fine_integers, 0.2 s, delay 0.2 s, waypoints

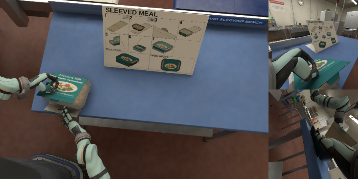R 457 -217 893, 49 16 -86, 44 81 40, 25, tips 47 87 63, 23 120 81, 4 128 86. L 547 -125 1029, -8 -70 -71, -99 11 0, 0, tips 15 -33 89, 16 -43 91, 6 -37 57. Base. Camera 364 -505 1963, 28 8 -96, 30 -95 1
45673,-21711,89261,7495,25585,4160,2475,4678,8710,6282,2268,12049,8118,436,12842,8585,54702,-12490,102867,16477,-18411,6819,0,1500,-3327,8947,1605,-4266,9120,563,-3694,5717,0,0,0

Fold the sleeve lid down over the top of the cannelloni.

45836,-21676,89284,7435,25602,4163,2517,4694,8759,6312,2273,12056,8110,271,12919,8494,54643,-12481,102712,16472,-18403,6822,84,1448,-3512,8939,1707,-4140,9023,560,-3696,5730,-3,-2,0
